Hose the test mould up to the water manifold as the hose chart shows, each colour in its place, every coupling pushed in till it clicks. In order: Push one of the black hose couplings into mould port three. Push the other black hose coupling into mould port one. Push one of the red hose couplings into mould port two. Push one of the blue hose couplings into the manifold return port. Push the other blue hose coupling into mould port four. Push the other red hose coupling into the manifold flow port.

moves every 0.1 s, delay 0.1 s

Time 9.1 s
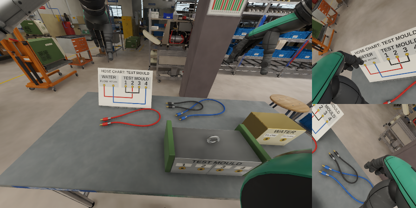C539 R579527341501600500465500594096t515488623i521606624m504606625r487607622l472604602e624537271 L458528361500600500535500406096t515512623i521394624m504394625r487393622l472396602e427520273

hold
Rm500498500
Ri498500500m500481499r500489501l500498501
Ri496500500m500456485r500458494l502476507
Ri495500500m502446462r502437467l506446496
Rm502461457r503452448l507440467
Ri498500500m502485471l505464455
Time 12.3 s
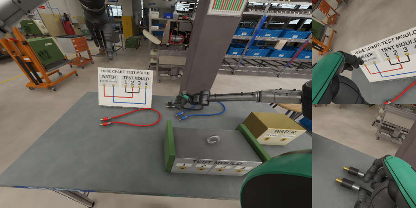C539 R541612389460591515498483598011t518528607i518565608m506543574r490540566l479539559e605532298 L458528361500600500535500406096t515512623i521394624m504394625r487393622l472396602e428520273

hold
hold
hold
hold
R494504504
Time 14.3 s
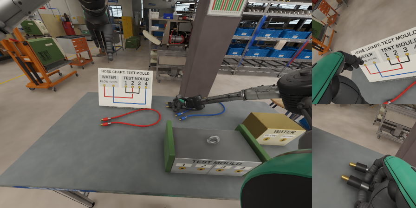C538 R537619392461591515498483599006t518532606i518562608m506544574r490540566l479539559e597531306 L458528361500600500535500406096t515512623i521394624m504394625r487393622l472396602e427520274

Rt499502500i500495500
Rt499502500i500495500
Rt499502500
Rt500503498i501495497m500500499
Rt501510495i502488493m500500497r500500497l500500498
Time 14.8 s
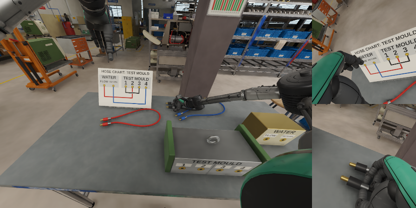C538 R537619392461591515498483598002t518534606i518558609m506543574r490540566l479539559e597531305 L458528361500600500535500406096t515512623i521394624m504394625r487393622l472396602e427520274

Rt501514493i503485491m500500497
Rt501510495i502489494m500500497r500500497l501500497
Rt501506497i502492496m500500497r500500497
Rt501507497m500500497l501501498
Rm500500497r500500497l500500498
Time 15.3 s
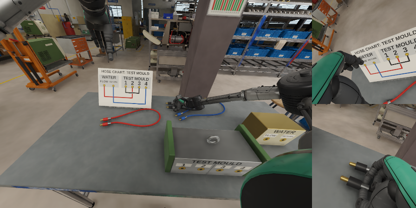C538 R537619392461591515498483598001t518534606i519557608m506544569r490540561l479539556e597531305 L458528361500600500535500406096t515512623i521394624m504394625r487393622l472396602e427520273

Rm500500497l500500498
R500499500m500500497r500500497l500500498
R500495500
R501488499500501500500m500501497r499501498l500501498
R507476498499504500500
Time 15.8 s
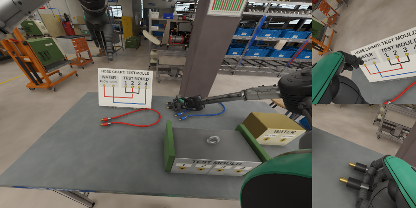C538 R537618392461591515498483599001t518534606i520557608m506544565r491540558l479540553e597531305 L458528361500600500535499406096t515512623i521394624m504394625r487393622l472396602e427520273

R516465496498507500500
R528458492497511500500r500502499l500501499
R539457489496515500500t501510495i501490494
R545457487495517501500t501511494i501488493
R547458487494517501500t501513493i501487492
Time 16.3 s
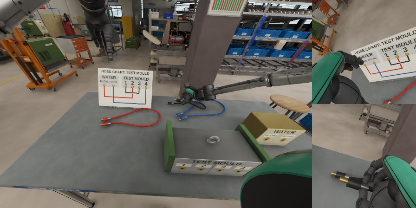C538 R552598388463591519519488597001t517535606i521556608m506545563r490543556l478542551e601509295 L458528361500600499535499406096t515512623i521394624m504394625r487393622l472396602e427520273

R548457487494518501500t502515492i501485491
R548457488494518500500t503516491i501484490e470444474
R543460489495516500500e466453478
R537465492497514501500t503517491i503484490e475467480
R532470493498512501500e501485478
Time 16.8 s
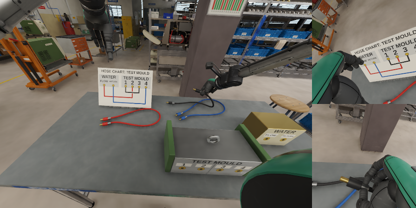C539 R573579382466592520544496590000t517535606i519556608m506545563r490543556l478542551e593489284 L458528361500600499535499406096t515512623i521394624m504394625r487393622l472396602e428520273

R525478493497510500500e522501478
R517484494497507501500e526508482
R509492497e515507491
Rt503516492i503485491e505503497
R499499501t503517490i503483489
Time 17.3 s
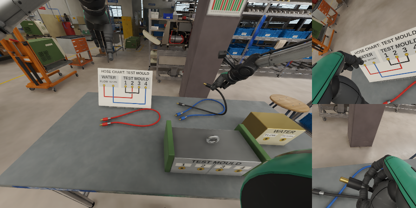C538 R583571379467592522555500583000t517535606i519556608m506545563r490543556l478542551e598487275 L458528361500600500535500406096t515512623i521394624m504394625r487393622l472396602e427520274

hold
hold
hold
hold
hold
